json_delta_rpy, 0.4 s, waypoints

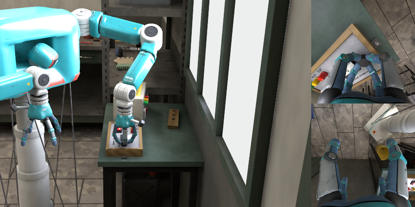R 321 -152 177, 0 0 -100, 0 100 0, 126, tips 0 -73 123, 72 0 123, 0 72 123, -72 0 123. L 377 204 51, 0 0 -100, 74 -67 0, 19, tips 0 17 121, 14 0 121, 0 -15 121, -19 0 123. Base. Camera 1472 -914 815, -60 72 -35, 76 65 3

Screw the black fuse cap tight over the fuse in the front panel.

{"right": {"position": {"x": -0.3, "y": -0.1, "z": 0.2}, "rotation": {"roll": 0.0, "pitch": -0.1, "yaw": 0.0}}, "left": {"position": {"x": 0.9, "y": -2.7, "z": -0.5}, "rotation": {"roll": 0.1, "pitch": 0.5, "yaw": -53.8}, "grip": 0.03, "thumb": {"thumb_x": 0.0, "thumb_y": -20.1, "thumb_z": -13.0}, "index": {"index_x": -26.1, "index_y": 0.0, "index_z": -19.0}, "middle": {"middle_x": -1.0, "middle_y": 26.0, "middle_z": -18.0}, "ring": {"ring_x": 34.0, "ring_y": 0.0, "ring_z": -24.0}}, "base": {"forward": 0.1, "left": 0.0, "turn_left": 0.0}}
